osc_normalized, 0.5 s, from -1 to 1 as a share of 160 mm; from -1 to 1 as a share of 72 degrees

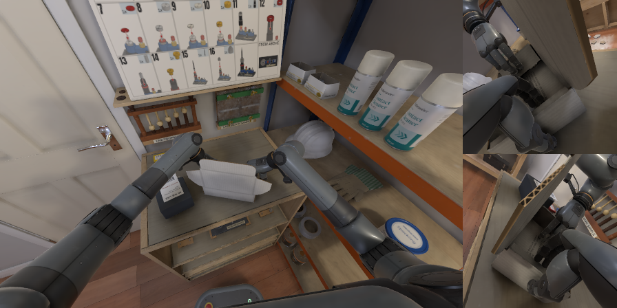R 509 -148 63, 6 2 -100, 29 96 4, 32, tips 17 22 123, 26 71 124, 6 71 124, -13 41 63. L 559 16 27, -1 -3 -100, 32 95 -3, 64, tips 17 -7 124, 27 -87 125, 6 -87 124, -13 -40 67. Base. Head -7 47. Camera 125 -9 653, 68 -8 -73, -12 -99 0

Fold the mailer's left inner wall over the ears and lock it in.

[-0.017, -0.038, -0.056, -0.093, -0.035, -0.008, 0.87, 0.006, 0.045, -0.004, -0.002, -0.035, 0.000, 0.000, -0.033, -0.001, 0.000, 0.000, -0.007, 0.000, 0.000, 0.000, 0.000, 0.000, 0.000, -0.38, 0.000, 0.000, 0.000, 0.000, 0.000, 0.000, 0.000, 0.000, 0.000, 0.000, 0.000, 0.000, 0.000, 0.000, 0.000, 0.000, 0.000]
